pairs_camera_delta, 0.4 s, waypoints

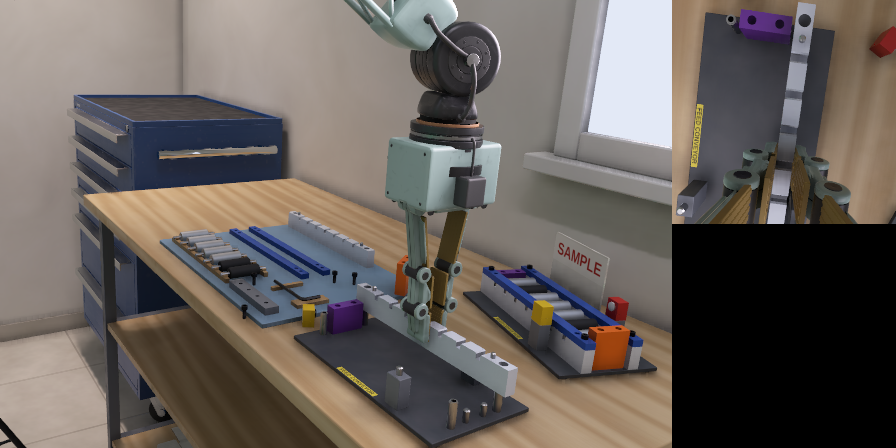R 121 128 885, -6 96 27, 83 -11 54, 15. Base. Camera 429, 6 -96 -27

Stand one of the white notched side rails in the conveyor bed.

position x=-1 y=+16 z=+5 rotation rx=+0.0 ry=+0.0 rz=+0.1 grip=-8 | base forward=+0 left=+0 turn_left=+0.0
